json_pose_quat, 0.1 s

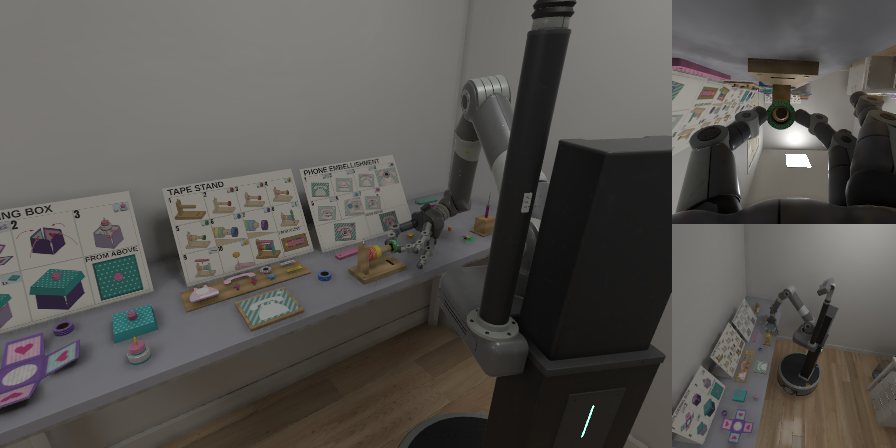R 422 192 73, -40 85 -35, -91 -42 1, 35, tips 0 -35 176, 30 94 176, 0 24 178, -30 94 177. Base. Camera -572 516 583, 91 -12 -39, -13 -99 -1
{"arm": {"position": [0.422, 0.192, 0.073], "rotation": [0.303, -0.692, 0.443, 0.482], "gripper": 0.035, "thumb": [0.000, -0.035, 0.176], "index": [0.030, 0.094, 0.176], "middle": [0.000, 0.024, 0.178], "ring": [-0.030, 0.094, 0.177]}, "base": [0.000, 0.000, 0.000]}

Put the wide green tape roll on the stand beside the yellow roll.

{"arm": {"position": [0.421, 0.193, 0.073], "rotation": [0.300, -0.697, 0.441, 0.478], "gripper": 0.020, "thumb": [0.000, -0.028, 0.175], "middle": [0.000, 0.015, 0.176], "ring": [-0.030, 0.095, 0.176]}}
